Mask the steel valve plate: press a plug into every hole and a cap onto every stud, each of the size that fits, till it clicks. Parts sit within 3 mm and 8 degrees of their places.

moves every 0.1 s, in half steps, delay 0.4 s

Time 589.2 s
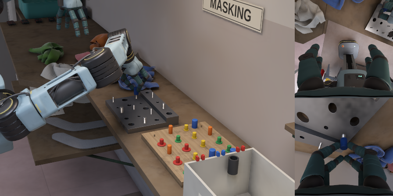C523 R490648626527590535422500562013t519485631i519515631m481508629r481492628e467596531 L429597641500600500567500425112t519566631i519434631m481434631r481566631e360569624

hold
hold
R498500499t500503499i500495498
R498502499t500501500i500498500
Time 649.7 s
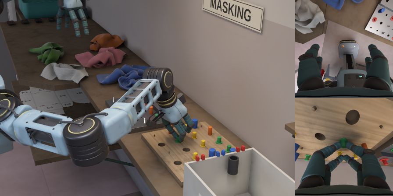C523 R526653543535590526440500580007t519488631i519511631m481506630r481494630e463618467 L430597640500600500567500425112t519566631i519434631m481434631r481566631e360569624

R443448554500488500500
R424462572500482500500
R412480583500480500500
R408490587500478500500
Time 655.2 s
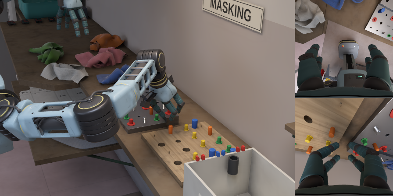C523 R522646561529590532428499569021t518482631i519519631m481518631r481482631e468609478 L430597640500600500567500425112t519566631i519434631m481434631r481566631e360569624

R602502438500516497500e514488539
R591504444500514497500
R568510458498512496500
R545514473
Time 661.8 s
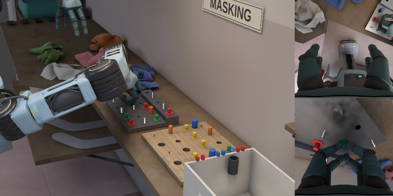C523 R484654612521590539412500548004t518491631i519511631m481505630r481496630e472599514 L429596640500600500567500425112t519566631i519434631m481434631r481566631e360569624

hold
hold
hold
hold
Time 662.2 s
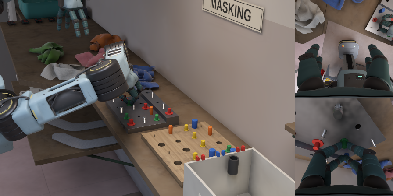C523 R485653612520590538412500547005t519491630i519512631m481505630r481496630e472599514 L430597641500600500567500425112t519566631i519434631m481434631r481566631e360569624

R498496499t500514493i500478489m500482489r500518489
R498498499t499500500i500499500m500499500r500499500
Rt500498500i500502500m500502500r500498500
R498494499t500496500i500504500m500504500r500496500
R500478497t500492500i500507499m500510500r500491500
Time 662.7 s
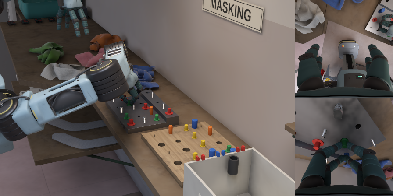C523 R485653612521590539412500548005t519491630i519512631m481505630r481495630e472599514 L430597641500600500567500425112t519566631i519434631m481434631r481566631e360569624

R505460491500502500500t500492500i500507499m500510500r500490500
R526450464500508500500t500495501i500503500m500508501r500492501
R551454435500512500500i500499500m500505501r500495501
R572468411500518500500i500498500
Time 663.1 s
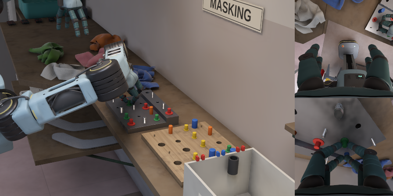C523 R485653611521590539412500548012t519488631i519516632m481508630r481492630e472599514 L429597640500600500567500425112t519566631i519434631m481434631r481566631e360569624

R585482396500520500500e500512421
R590492390498522499500r500499500e497516421
R591496389498522499500e495520424
R593498387498522499500e494524428
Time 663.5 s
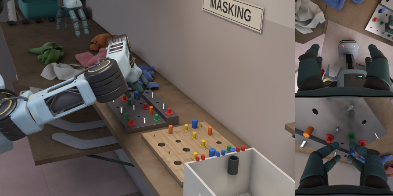C523 R492645603523590538415500553022t519481632i519519631m481518631r481483631e472598506 L429597641500600500567500425112t519566631i519434631m481434631r481566631e360569624

R593500387498524499500
R593500387498524499500
R591500389498524499500
R593500387499522502500
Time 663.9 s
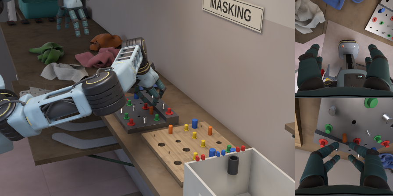C523 R507644585527590535422500562022t519481632i519519631m481518631r481482631e471601493 L429597640500600500567500425112t519566631i519434631m481434631r481566631e360569624

R590500390500522500500
R583506395498522499500
R576510407498520499500
R555518431498514499500
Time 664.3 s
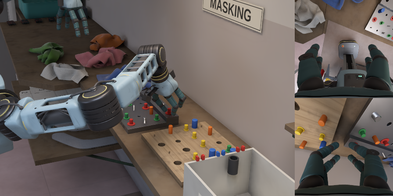C523 R521644569531590531430500571022t519481632i519519631m481518631r481482631e470605485 L430597640500600500567500425112t519566631i519434631m481434631r481566631e360569624

R534522458498510499500
R516518479e497502495
hold
hold
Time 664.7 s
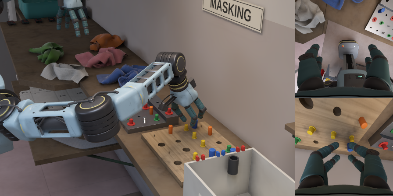C523 R535645552534590528438499579022t519481632i519519631m481518631r481482631e469609479 L430597640500600500567500425112t519566631i519434631m481434631r481566631e360569624

hold
hold
R496512502t500506499i500495500m500495500r500505500
R496526502
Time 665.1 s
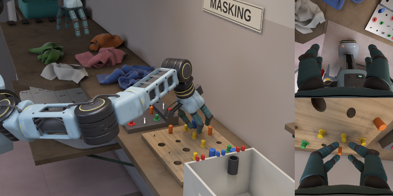C523 R539648548535590526441500580022t519481632i519519631m481518631r481482631e468610477 L430597640500600500567500425112t519566631i519434631m481434631r481566631e360569624

R496528502t500506500i500495500m500495500
R497522500t500505500i500495500m500495500r500505500
Rt500505500i500495500m500495500r500505500
Rt500501500i500499500m500495500
Rt500499500m500495500r500505500
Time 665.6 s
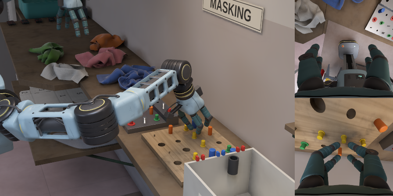C523 R539651548535590526441500581013t519486631i519515631m481515631r481485631e468611477 L430597640500600500567500425112t519566631i519434631m481434631r481566631e360569624

R497500500i500500499m500495500r500505500
Rm500495500r500505500
Rt500504498i500495498m500496498r500503498
Rt500508497i500488496m500491495r500508496
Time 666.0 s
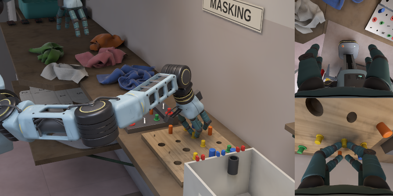C523 R539653548535590526441500581009t519488632i519514632m481509631r481490631e468612477 L429597640500600500567500425112t519566631i519434631m481434631r481566631e360569624

Rt500512495i500483493m500486491r500514492
Ri500483493m500485492
Rm500486493
R497486500
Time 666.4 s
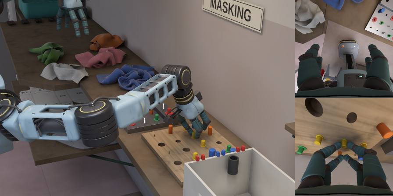C523 R539653548535590526441500581010t519488631i519514631m481506632r481493631e468612477 L430597640500600500567500425112t519566631i519434631m481434631r481566631e360569624

R496468502
R483450514500494500500
R459442536500488500500
R433448559500480500500
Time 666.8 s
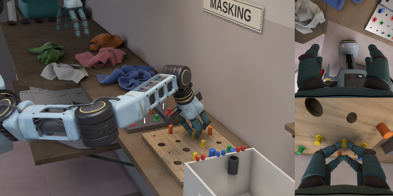C523 R539653548535590526441500581006t519490631i519512631m481505630r481494630e468612477 L430597640500600500567500425112t519566631i519434631m481434631r481566631e360569624

R413464576500474500500
R401482586500470500500e504480520
R397492591500468500500e504478522
R396496592500468500500
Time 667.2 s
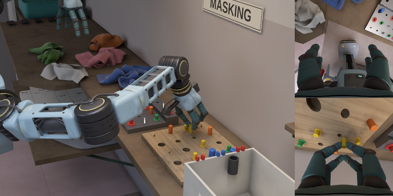C523 R535646551534590527438500578006t519490631i519512631m481505630r481494630e468610478 L430597640500600500567500425112t519566631i519434631m481434631r481566631e360569624

R395498594500468500500
R393500593502468501500
R393500593502466501500
R393500593502466501500e508474552
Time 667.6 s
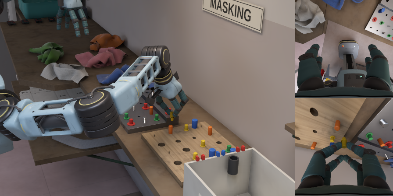C523 R520643565530590532426501567006t519490631i519512631m481505630r481494630e469607480 L430597640500600500567500425112t519566631i519434631m481434631r481566631e360569624

R393498593502466501500e507470559
R393500593502468501500
R393500593502468501500
R397508588502468501500
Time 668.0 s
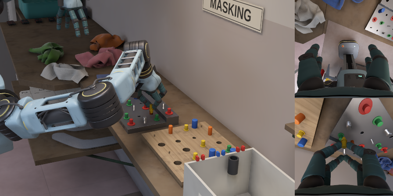C523 R503643581524590537415501552006t519490631i519512631m481505630r481494630e470604486 L430597640500600500567500425112t519566631i519434631m481434631r481566631e360569624

R405518582502470501500
R425528565500476500500
R450534542
R473530522502492501500
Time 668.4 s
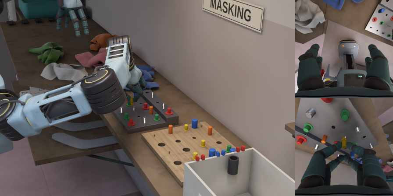C523 R483643598515590541406500534006t519490631i519512631m481505630r481494630e471598499 L430597640500600500567500425112t519566631i519434631m481434631r481566631e360569624

hold
hold
hold
R497500500
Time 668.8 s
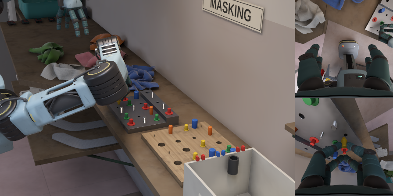C523 R473648606511590542403501524006t519490631i519512631m481505630r481494630e472598507 L429597641500600500567500425112t519566631i519434631m481434631r481566631e360569624

hold
Rt500510496i500483492
hold
R498500499t500516492i500474485m500477486r500522486
R500504500t500524486i500463474m500467475r500533475
R500508500t500525486i500463474m500467474
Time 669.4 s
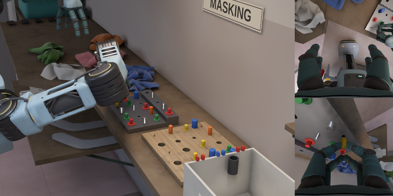C523 R473649607510590543403500523006t519490631i519512631m481505630r481494630e472599507 L429597640500600500567500425112t519566631i519434631m481434631r481566631e360569624

R500512500r500533475
R500514500t500524486i500463474m500467474
R498516499
R500524500e500502506
R499536502
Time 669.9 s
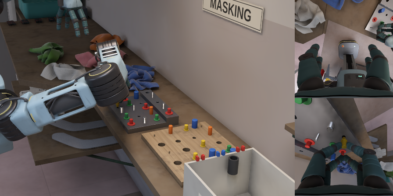C523 R473650607510590543403500523005t519490630i519511630m481504630r481495630e472599507 L429597640500600500567500425112t519566631i519434631m481434631r481566631e360569624

R499536502
R499530502
R499518502
R500500500
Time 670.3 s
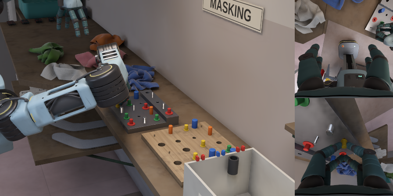C523 R473653607510590543403500523005t519490630i519511630m481504630r481495630e472600507 L429597640500600500567500425112t519566631i519434631m481434631r481566631e360569624

R498490499
R498490499
hold
hold
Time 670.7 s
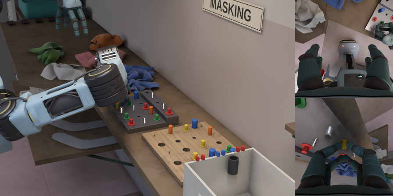C523 R473654607510590543403500523005t518490630i519511630m481504630r481495630e473600507 L429597640500600500567500425112t519566631i519434631m481434631r481566631e360569624

hold
hold
R498496499t500519490i500471483m500474482r500526483
R498500499t500507497i500489495m500490495r500510495
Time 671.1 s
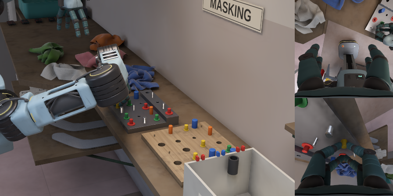C523 R473654607510590543403500523005t519490630i519511630m481504630r481495630e472600507 L430597641500600500567500425112t519566631i519434631m481434631r481566631e360569624

R498498499t500499500i500501500m500501500r500499500
R498494499t500497500i500503500m500503500r500497500
R500478497t500495500i500504500m500505500r500495500
R504460493498502499500t500492500i500507500m500511500r500491500
R525452471498508499500t500495501r500491501
R550454445500516500500i500503500m500508501r500493501
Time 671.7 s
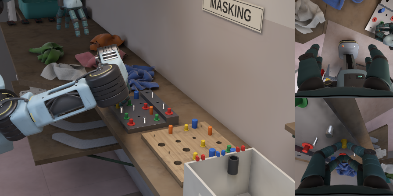C523 R473653607510590543403500523009t519489630i519513631m481506630r481493630e472600507 L429597640500600500567500425112t519566631i519434631m481434631r481566631e360569624

R574466424500522500500i500499500
R586480410500526500500i500499500r500498500e495514427
R591492404498526499500i500499500e492518424
R592496403498528499500m500501500r500499500
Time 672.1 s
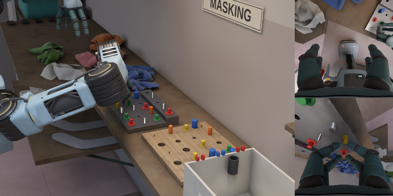C523 R476648604511590542403500525022t519482631i519520631m481515630r481485631e472599503 L429597641500600500567500425112t519566631i519434631m481434631r481566631e360569624

R594498401498528499500
R594500401500528500500
R595500400500528500500
R595500400498528499500
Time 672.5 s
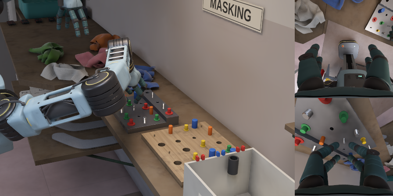C523 R490644590517590541408500539021t519482631i519519631m481518631r481482631e471602490 L430597640500600500567500425112t519566631i519434631m481434631r481566631e360569624

R595500400497528500500
R594498401498530499500
R592498400498530499500e488514471
R592498400498530499500
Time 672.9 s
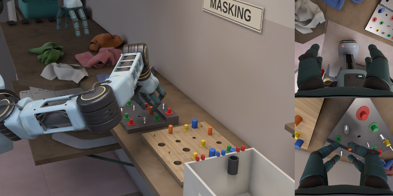C523 R504644576522590539414499551021t519482631i519519631m481518631r481482631e469606482 L430597640500600500567500425112t519566631i519434631m481434631r481566631e360569624

R592500400498528499500
R594502401498528499500
R588506407498526499500
R578510417498524499500
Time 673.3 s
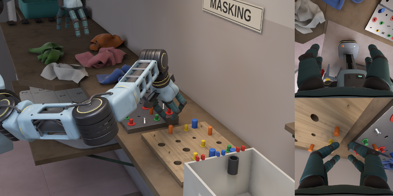C523 R520644560528590534423499564021t519482631i519519631m481518631r481482631e467610476 L430597640500600500567500425112t519566631i519434631m481434631r481566631e360569624

R555518439498518499500
R533522462498512499500
R516518482
hold
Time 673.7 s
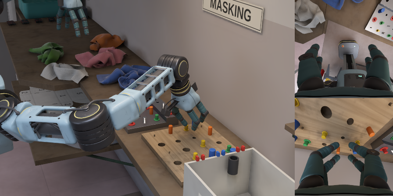C523 R538645542533590529435499576021t519482631i519519631m481518631r481482631e466612473 L430597640500600500567500425112t519566631i519434631m481434631r481566631e360569624

hold
hold
hold
R497512500t500505500i500496500m500495500r500504500
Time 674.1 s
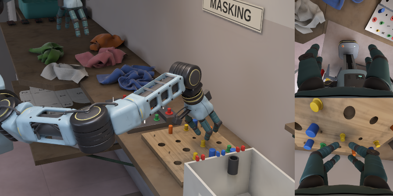C523 R544648535535590527440499580021t519482631i519519631m481518631r481482631e466613473 L430597640500600500567500425112t519566631i519434631m481434631r481566631e360569624

R497524500
R497528500t500505500i500496500m500495500r500505500
R497522500t500505500i500496500m500495500r500505500
Rt500505500i500496500m500495500r500504500
Rt500505500i500495500m500495500r500505500
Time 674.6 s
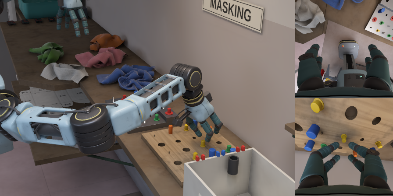C523 R544650535535590526440500580017t519484631i519517631m481517631r481483631e466614473 L430597640500600500567500425112t519566631i519434631m481434631r481566631e360569624

Rt500499500i500501500m500495500r500505500
Rm500495500
Ri500500499m500495500r500505500
Rt500504499i500495499m500497499r500502499
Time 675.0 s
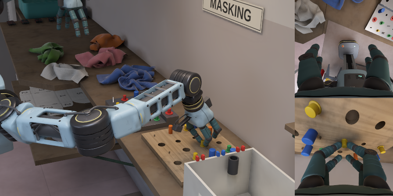C523 R544653535535590526440500580009t519489631i519514631m481511631r481489631e466615472 L430597640500600500567500425112t519566631i519434631m481434631r481566631e360569624

Rt500508497i500489496m500492496r500508496
Rt500511495i500484493m500487492r500513492
Rt500511495i500483492m500486492r500515492
Rr500514493
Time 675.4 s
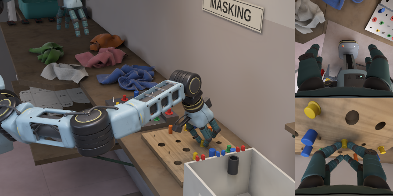C523 R544653535535590526440500580011t519488631i519515631m481506632r481493631e466615472 L430597640500600500567500425112t519566631i519434631m481434631r481566631e360569624

R497486500i500483493
R496466502
R487446512500496500500
R467430532500488500500e504472514
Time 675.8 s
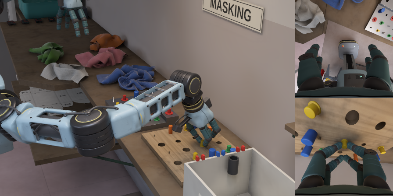C523 R544653535535590526440500580006t519491630i519513631m481505630r481494630e466615472 L430597640500600500567500425112t519566631i519434631m481434631r481566631e360569624

R446432556500480500500
R425448578500472500500
R412470593500466500500
R403486599500462500500
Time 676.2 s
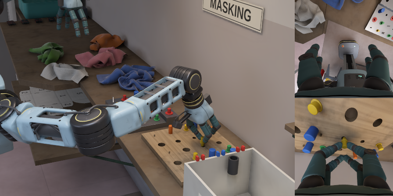C523 R543649535535590526440500580006t519491630i519513631m481505630r481494630e466614473 L430597640500600500567500425112t519566631i519434631m481434631r481566631e360569624

R401494602500460500500
R401498602500460500500
R400500604502460501500e511478533
R400500604502460501500e511474539
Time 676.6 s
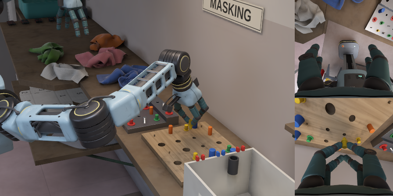C523 R531640549530590532428500569006t519491630i519513631m481505630r481494630e467610475 L429597640500600500567500425112t519566631i519434631m481434631r481566631e360569624

R398502602502460501500e512472545
R398504602502460501500
R403516596502462501500
R415534585502468501500
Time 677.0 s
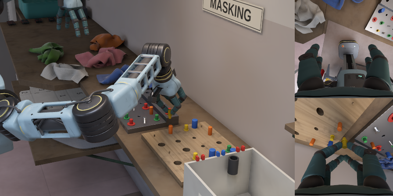C523 R517640563524590537416501554006t519491630i519513631m481505630r481494630e468608478 L430597640500600500567500425112t519566631i519434631m481434631r481566631e360569624

R435546566502474501500
R459548538
R479538519
hold
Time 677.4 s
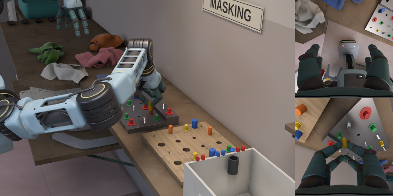C523 R501641580515590541406500534006t519491630i519513631m481505630r481494630e470604486 L430597640500600500567500425112t519566631i519434631m481434631r481566631e360569624

hold
R497502500
hold
hold
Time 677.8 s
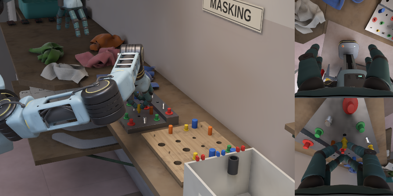C523 R493648589510590542403500524006t519491630i519513631m481505630r481494630e472604490 L430597640500600500567500425112t519566631i519434631m481434631r481566631e360569624

R498504499t499512495i500479490m500483490r500517491
R500508500t499520489i500468480m500472480r500528481
R500512500t500524486i500463474m500467474r500533475
R500514500t500525485i500463474m500467474
R497514500r500533475
